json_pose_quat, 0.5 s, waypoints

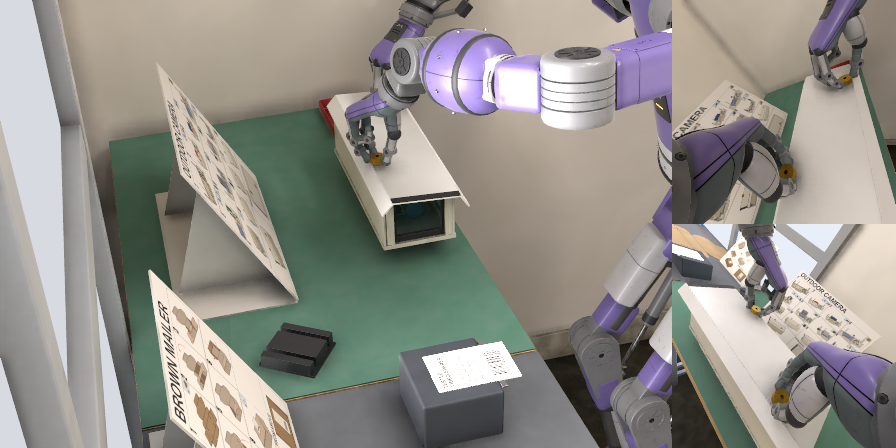R 435 -224 125, -1 0 -100, 92 40 -1, 17, tips 15 29 124, 24 61 125, 7 62 126, -10 40 59. L 526 -35 124, 0 1 -100, -59 81 1, 17, tips 16 -30 124, 24 -62 125, 5 -61 125, -10 -41 59. Base. Camera 900 1457 959, -17 -83 -53, -97 23 -6
{"right": {"position": [0.435, -0.224, 0.125], "rotation": [0.004, -0.549, -0.836, 0.003], "gripper": 0.017, "thumb": [0.015, 0.029, 0.124], "index": [0.024, 0.061, 0.125], "middle": [0.007, 0.062, 0.126], "ring": [-0.010, 0.040, 0.059]}, "left": {"position": [0.526, -0.035, 0.124], "rotation": [0.002, -0.311, 0.950, 0.006], "gripper": 0.017, "thumb": [0.016, -0.030, 0.124], "index": [0.024, -0.062, 0.125], "middle": [0.005, -0.061, 0.125], "ring": [-0.010, -0.041, 0.059]}, "base": [0.000, 0.000, 0.000]}

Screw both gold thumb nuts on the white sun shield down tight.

{"right": {"position": [0.434, -0.225, 0.124], "rotation": [0.001, -0.861, -0.509, 0.005], "gripper": 0.002, "thumb": [0.016, 0.040, 0.121], "index": [0.023, 0.055, 0.123], "middle": [0.006, 0.053, 0.122], "ring": [-0.010, 0.042, 0.056]}, "left": {"rotation": [0.000, 0.134, 0.991, 0.002], "gripper": 0.002, "thumb": [0.014, -0.041, 0.121], "index": [0.023, -0.053, 0.123], "middle": [0.005, -0.054, 0.123], "ring": [-0.010, -0.042, 0.056]}, "base": [0.001, 0.000, 0.000]}
